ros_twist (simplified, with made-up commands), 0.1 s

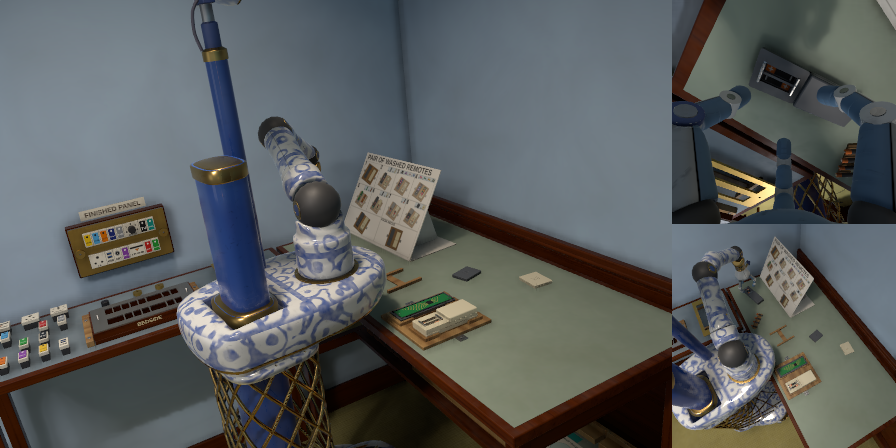R 340 512 80, 0 -1 -100, 8 -100 1, 74, tips 0 -45 146, 39 22 146, -39 22 147. Base. Camera -574 -1138 760, 48 81 -34, 83 -55 -13

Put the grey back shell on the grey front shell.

twist: {linear: {x: -0.004, y: 0.036, z: -0.041}, angular: {x: 0.07, y: 0.02, z: 0.20}}
gripper: {position: 0.074}
thumb: {thumb_x: 0.000, thumb_y: 0.000, thumb_z: 0.000}
index: {index_x: 0.000, index_y: 0.000, index_z: 0.000}
middle: {middle_x: 0.000, middle_y: 0.000, middle_z: 0.000}
cmd_vel: {linear: {x: 0.000, y: 0.000}, angular: {z: 0.00}}
